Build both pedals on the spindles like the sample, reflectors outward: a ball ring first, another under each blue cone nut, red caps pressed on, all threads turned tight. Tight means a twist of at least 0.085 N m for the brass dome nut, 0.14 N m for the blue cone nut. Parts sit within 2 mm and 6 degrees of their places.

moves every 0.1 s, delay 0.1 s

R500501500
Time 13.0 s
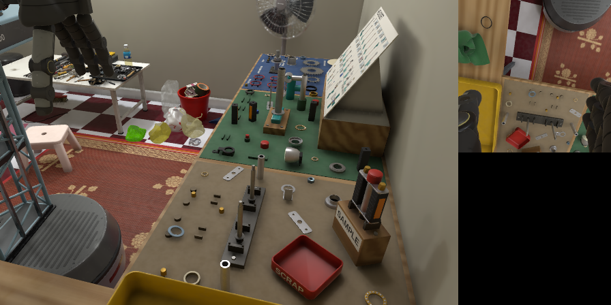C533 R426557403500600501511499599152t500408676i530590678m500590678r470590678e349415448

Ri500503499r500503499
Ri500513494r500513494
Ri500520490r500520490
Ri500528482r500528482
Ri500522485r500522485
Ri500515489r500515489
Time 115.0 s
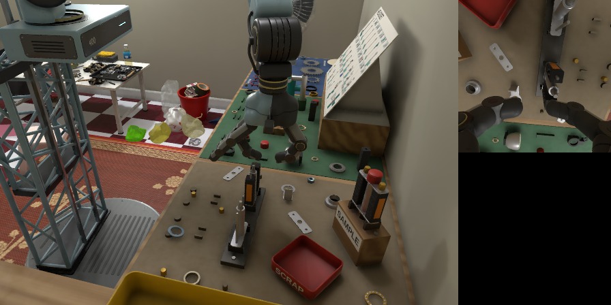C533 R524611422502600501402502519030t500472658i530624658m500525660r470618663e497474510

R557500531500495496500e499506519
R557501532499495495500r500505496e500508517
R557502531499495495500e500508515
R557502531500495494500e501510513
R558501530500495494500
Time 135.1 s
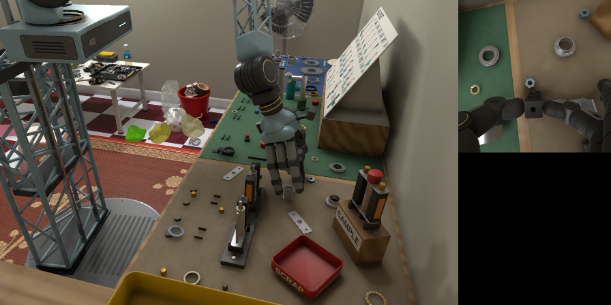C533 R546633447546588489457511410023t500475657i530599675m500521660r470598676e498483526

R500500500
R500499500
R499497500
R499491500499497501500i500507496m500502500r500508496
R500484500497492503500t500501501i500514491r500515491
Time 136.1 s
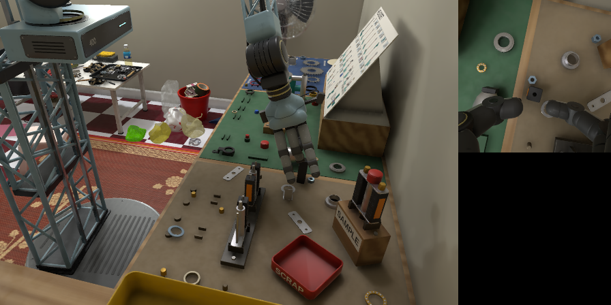C533 R546624448536593492497493400030t500472658i530618663m500525660r470616665e494476527

R501496500492458515500i500505496e502508504
R500497500494457514500e503508501
R501497500495457514500r500501499
R501499500497459513500e505509496
R501501500499463512500
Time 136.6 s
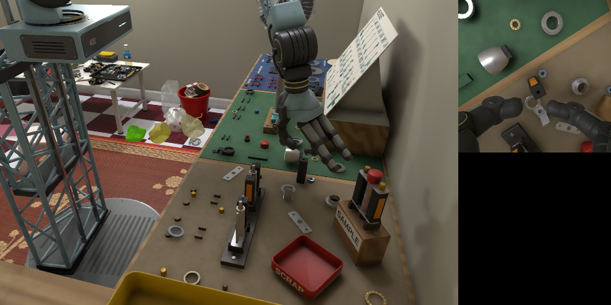C533 R546622448513599497571489430030t500472658i530623658m500526660r470624657e496481529

R500507500500473509500
R500510500501483505500e504509495
R500507499501492502500
R500503499
R500501500
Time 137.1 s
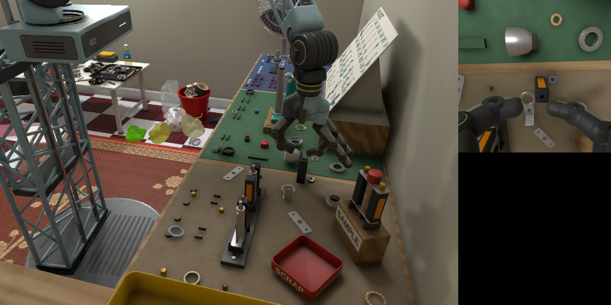C533 R546624448500600500595500468030t500472658i530623659m500526660r470625657e498485526

hold
R501502500
R505506499
R509512499
R508519499
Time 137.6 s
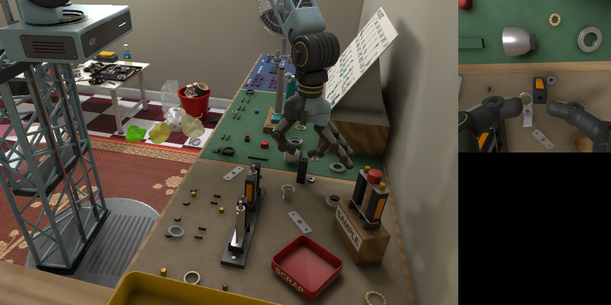C533 R548626448500600500595500468030t500472658i530623659m500526660r470625657e499486525

R505522500500499500500
R501519500
R500513500e502508501
R500506500
hold
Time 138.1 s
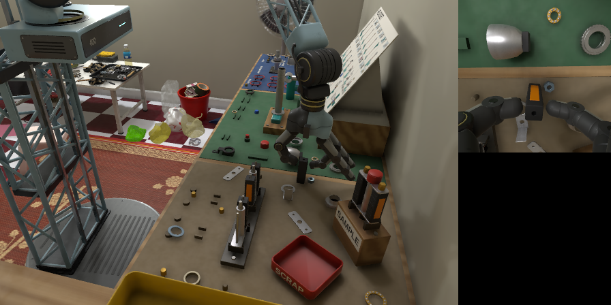C533 R550634448500600500595500468030t500472658i530623659m500526660r470625657e501493523

hold
Rt500502500m500498500
Rt500505500m500495500
hold
Rt500504500m500495500
Rt500503500m500495500
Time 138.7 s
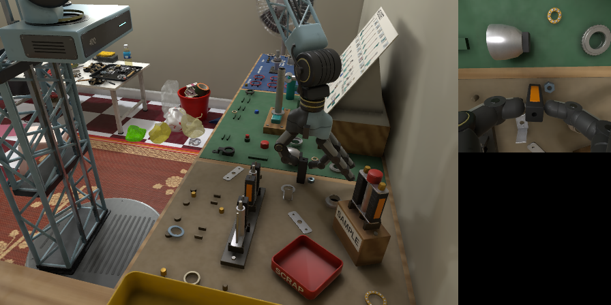C533 R549634448500600500595500468023t500475658i530623659m500522660r470625657e501493524

Rt500503500m500495500
Rt500499499i500501499m500498499
Rt500501498i500499501m500496497r500496504
Rt500503498i500495504m500493496r500493506
Rt500504498i500491507r500493506
Rt500505498i500491507m500493497r500492506
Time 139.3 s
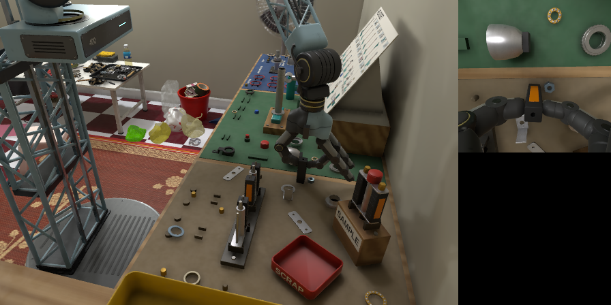C533 R549634448500600500595500468019t500476657i530621660m500519659r470622660e501493524

Ri500492506r500492506
Ri500492505r500492506
Ri500492505m500493497r500492505
Ri500493504r500492505
R500499500i500493504r500493504
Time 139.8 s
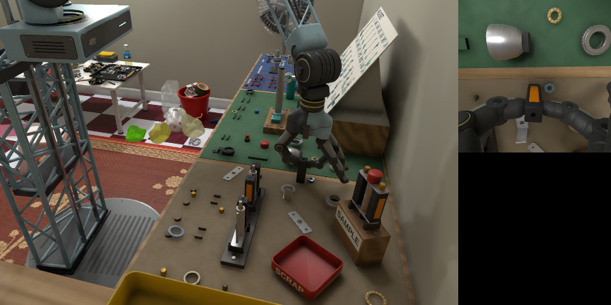C533 R549634448500600500595500468018t500477657i530608670m500518659r470610669e501493524

R499490499500501500500i500494503r500492504
R498479497500505500500i500494503
R493468490500514500500i500495502r500494503
R487464482500525500500i500495502r500494503e493480503
R480469473500536500500e496487500
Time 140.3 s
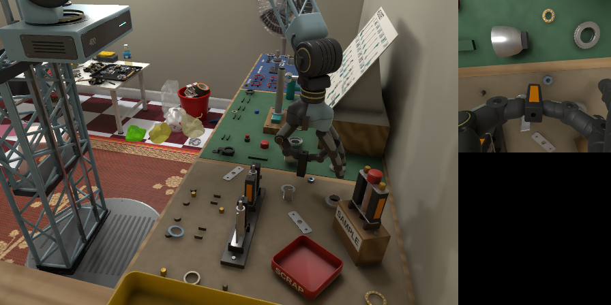C533 R548626446500600500592500460018t500477657i530599675m500518659r470599674e499488524

R476478469500544500500e499494495
R475483466500548501500e501497491
R475485466501549501500e502500490
R475485466500548500500e503500488
R474485466500548500500e503501488
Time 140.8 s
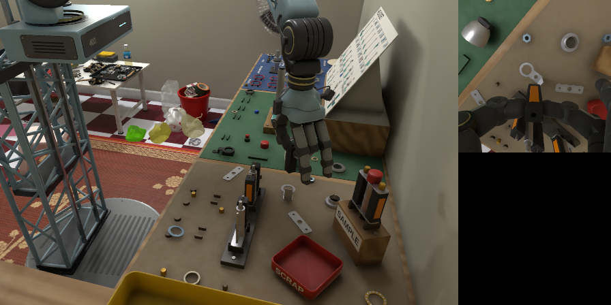C533 R536613430500600500536500407018t500477657i530596676m500518659r470595676e499484521

R475484466500548500500e503501487
R474485466500548500500e503502485
R475485466500548500500e503501484
R474485466500548500500e503501482
R475485465500548501500e504503481
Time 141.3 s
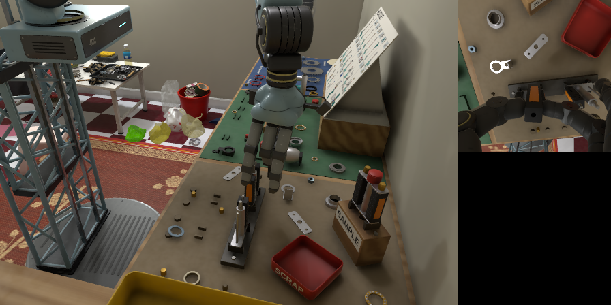C533 R523604412501600500450501413018t500477657i530596676m500518659r470595676e501485514

R475485466500548501500e504505480
R475485466500548500500e503504479
R475486467500548500500e503504478
R477492469500544500500e503506478
R480500473500538500500e503508479
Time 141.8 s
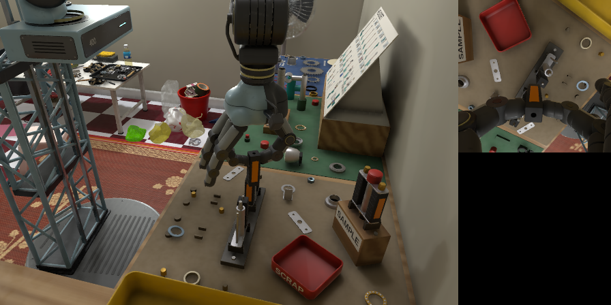C533 R511597396501600500403501475018t500477657i530596676m500518659r470595676e503487502

R487510482500525500500e503510484
R493515491500512500500e503510491
R498512498499504500500
hold
hold
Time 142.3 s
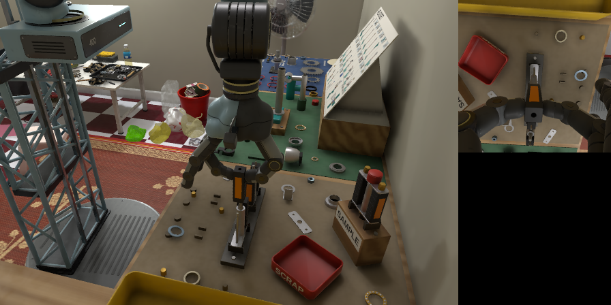C533 R504599386501600500403501524018t500477657i530596676m500518659r470595676e504492495

hold
R498504492501499500500
R496507486501498500500
R497511488
R499512496
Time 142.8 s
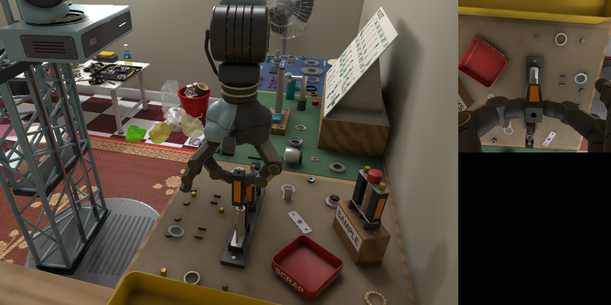C533 R503600384501600500403501523018t500477657i530596676m500518659r470595676e504493491

R500511501e502508499
R500511500
R500513499
R500517500
R500526501e503516498
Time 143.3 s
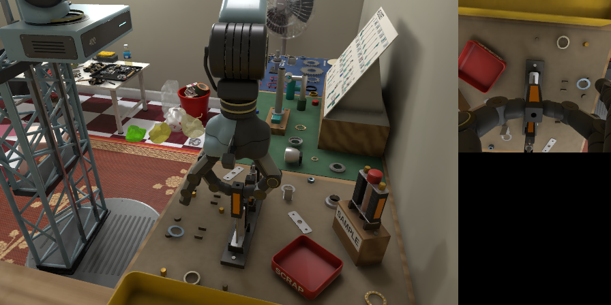C533 R503606382501600500403501523018t500477657i530596676m500518659r470595676e505497489

R500536500
R500538500
R499532500
R499523501e502514499
R500514501e501509499
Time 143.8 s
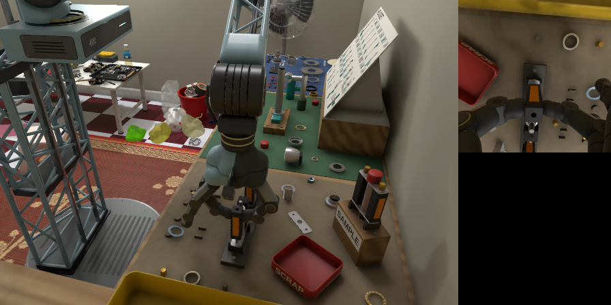C533 R502622382501600500403500523018t500477657i530596676m500518659r470595676e506506486

R500507500e500503499
hold
R500501500
hold
Rt500504499i500499501m500493498
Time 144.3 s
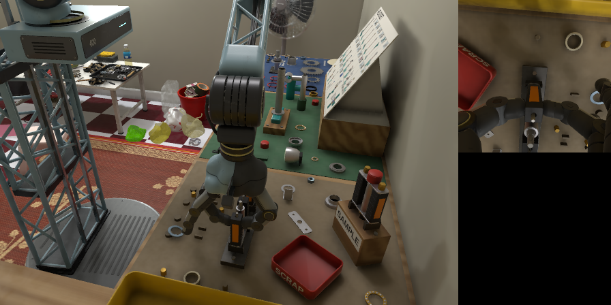C533 R502626382501600500403501523018t500477657i530596676m500518659r470595676e507508486

Rt500502499i500499500m500497499
Rt500499500i500500499m500499500
Ri500501500m500501500
Rt500499500i500501500
Rt500499500m500501500
Rt500498500m500502500
hold
Rt500499500m500500499
Rt500497500i500510495m500504500r500510495
R500499500t500498500i500517491r500517491
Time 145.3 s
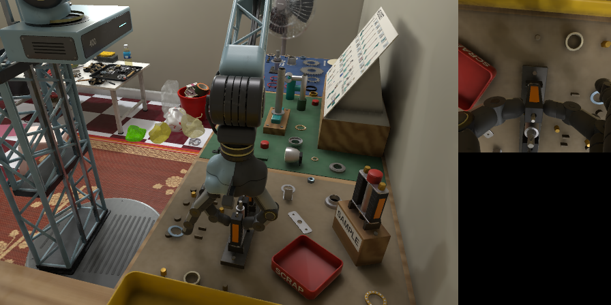C533 R502626382501600500403501523023t500475657i530596676m500521660r470595676e507508486

R500492501t500498501i500522486r500517490
R500482502r500516489
R500471513500501500500i500512491r500512491e498480517
R499464527500502500500t500501500i500508494m500499500r500511491e497475532
R499470544500504501500i500505496r500507494e495473545
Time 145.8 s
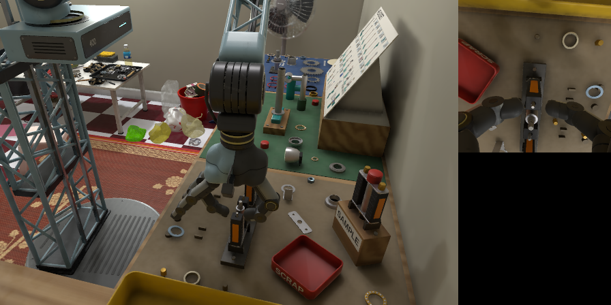C533 R502619384501600500403501523029t500472658i530619662m500525660r470617663e506503489

R499485558500505501500i500502498e493479556
R499496565500505501500r500502498e491486562
R499500568500505500500e488488563
R499501568501505500500i500503497e485489561
R499502568501506501500e481489559
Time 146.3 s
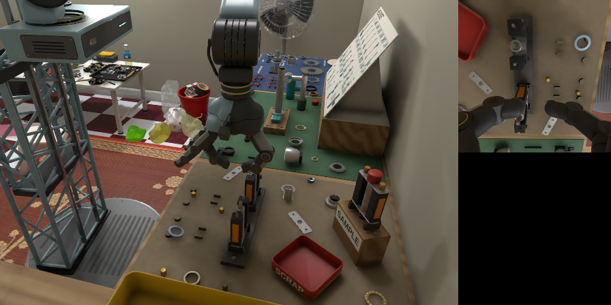C533 R502610410501600499405501530027t500473658i530622659m500524660r470624657e502493519

R499503567501505501500e477488560
R499504567500505500500e474490558
R499517560500505500500e478500549
R499535549501504501500e487513535
R500550530501502501500e498526518
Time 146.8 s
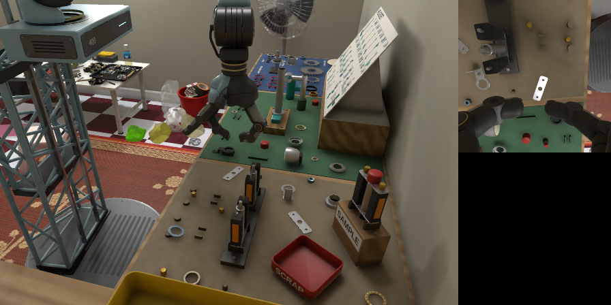C533 R501611445501600499408502540027t500473658i530622659m500524660r470624657e490489550

R500554513e507534502
R500546503e510530494
R500532499e507521495
R499517500
R499507500
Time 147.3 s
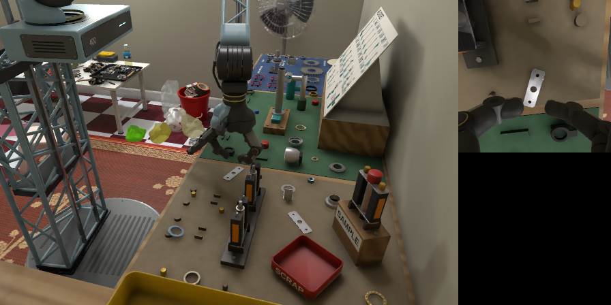C533 R501636456500600499409500542027t500473658i530622659m500524660r470624657e492504553

hold
hold
R501513500
R501525500500501500500e504518498
R500527499
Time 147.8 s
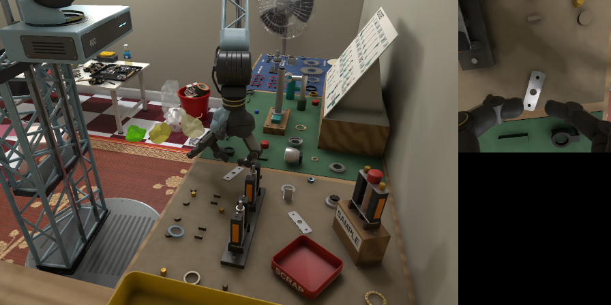C533 R501639456500600500409500542027t500473658i530622659m500524660r470624657e493506552

R499521500
R500511500
R500505500
Rm500501501
Rt500500501
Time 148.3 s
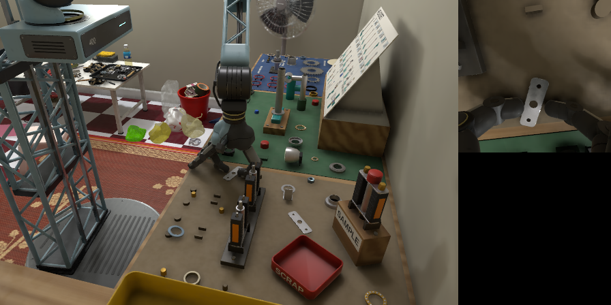C533 R501647456500600500410500543026t500474657i530622659m500523659r470624657e495512551

Rt500501501i500502498m500499501
Rt500504501m500496501
hold
Rt500504501i500503497m500496501
Rt500503501m500496501
Rt500499500m500500501
Rt500499499i500502498m500498499r500499501
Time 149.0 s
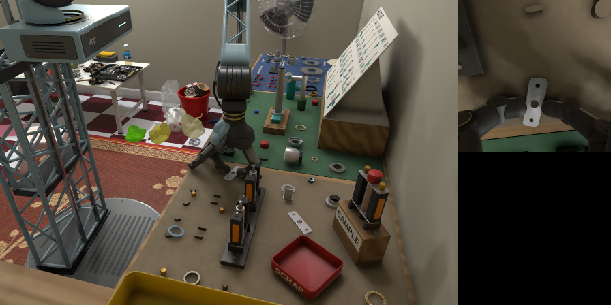C533 R501647456500600499410500543019t500478658i530622660m500519660r470624657e495512551

Rt500501499i500498501m500497498r500494505
Rt500502499i500495504m500495498r500493506
Ri500493506m500496499r500492506
Ri500493506r500492506
Rt500503500i500493506r500492506
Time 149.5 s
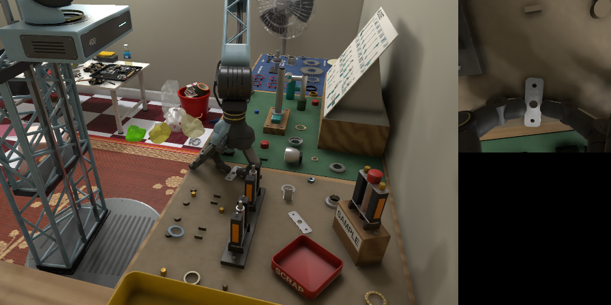C533 R501647456499600500410500543017t500477657i530619662m500517659r470619662e495512551

Rm500496499r500492505
R500501500i500493505r500492505
R501492498t500503499r500492505
R502481496499499498500e497487501
R504468488500497498500t500504499i500494504m500495498r500494504e498479500
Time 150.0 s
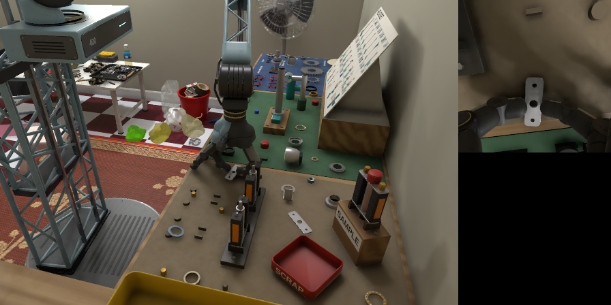C533 R502644456499600500410499543016t500478658i530613667m500517660r470609668e495511550

R506458480500496499500i500494504r500494504e500474492
R510452469500494500500e503471483
R512451461500492501500i500496502r500495503e506472475
R513453459500491501500e507477471
R512459462500492501500i500498501e506480473
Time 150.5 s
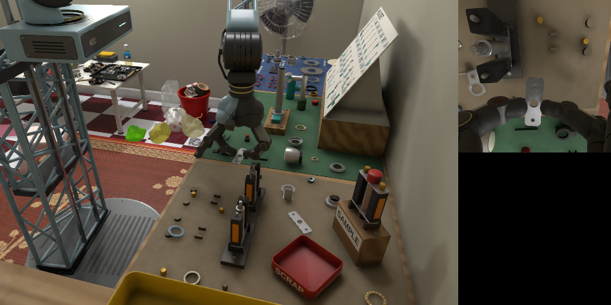C533 R506621441500600500405500532016t500478658i530606671m500518660r470602673e496499544

R509476472500494500500t500503498i500496502e505489479
R506491482500496500500
R503500491
hold
hold
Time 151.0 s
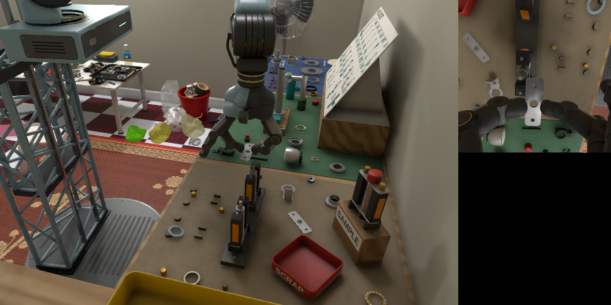C533 R510612431499600500403499525016t500478658i530602673m500518660r470601673e498494534

R500502500
hold
hold
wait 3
R503503491
R506504483499501500500
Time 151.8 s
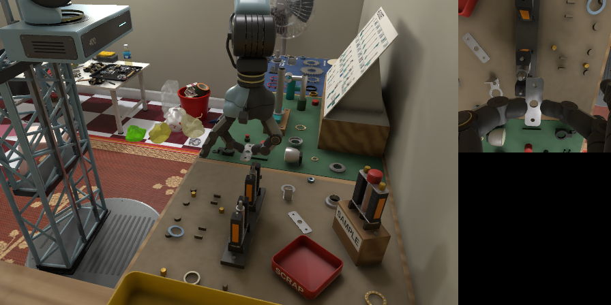C533 R510612430499600500403499525016t500478658i530601673m500518660r470601673e498494534

R507506479499502499500
R506506482e506507485
R503507489e504507492
R502509496
R500509500
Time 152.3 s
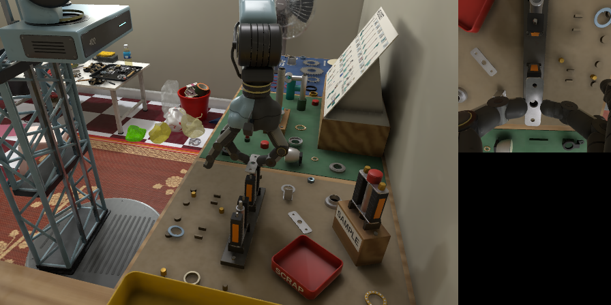C533 R513615422500600499404500526016t500478658i530601673m500518660r470601673e501497527

R500508500
R500507499
R500507499
R499507500
R500507500
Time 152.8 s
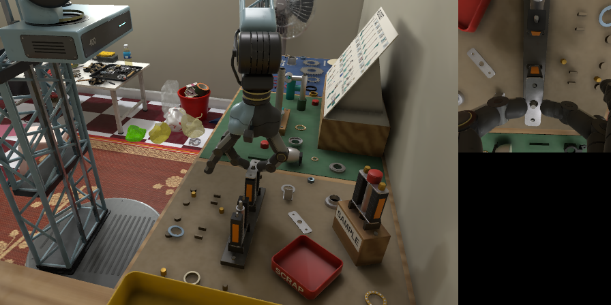C533 R513619422500600499404500526016t500478658i530601673m500518660r470601673e502499526

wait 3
Ri500499500m500496498
Rt500501500m500499500
Rt500499500i500501500m500501500
Ri500501500
Rt500498500m500502500
Rt500498500i500506496m500503500r500507496
Rt500499500i500514491m500503500r500515491
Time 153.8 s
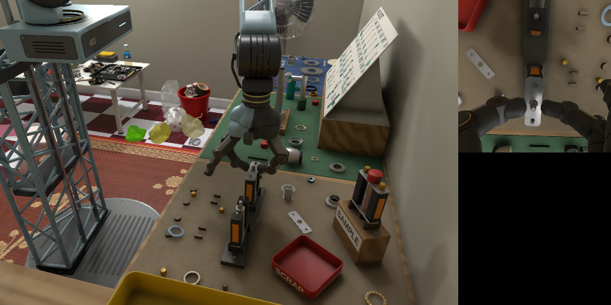C533 R513620422500600499404500526019t500477658i530602673m500519660r470601673e502500526

Ri500516489r500518488
Ri500514490r500515489
Rt500498500i500510492m500503500r500510492
R500499500i500507494r500506495
R500491499500498500500r500504497e498495504
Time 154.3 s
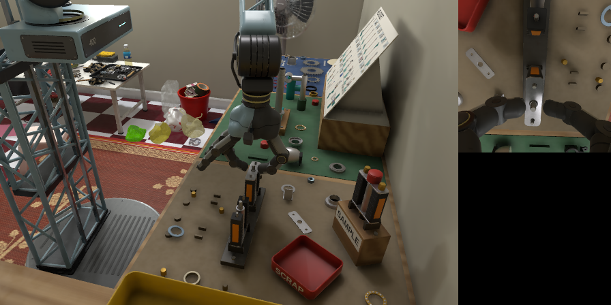C533 R513620422500600499404500526023t500476658i530621660m500522660r470622659e502500526

R500483498499494501500i500503498e497492504
R500484493498481502500r500501499e498492501
R501490487498468503500e500494497
R508496479498459504500e503501490
R517499473498456505500t500498500m500501500r500503497e505505484
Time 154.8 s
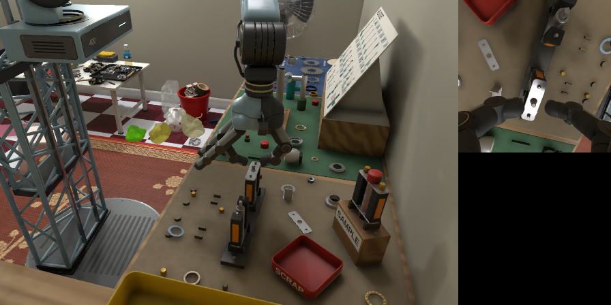C533 R513613418498600496400498493026t500474658i530625657m500524660r470622660e502497526

R530501467498456506500t500495500m500505500e507509476
R540503462498458506500t500492500m500508500e509515469
R543510462499463505500t500489501m500510501e509519465
R538520467499469504500t500488507m500511507r500504496e508523467
R524535480499482502500t500488512m500512512e506526476
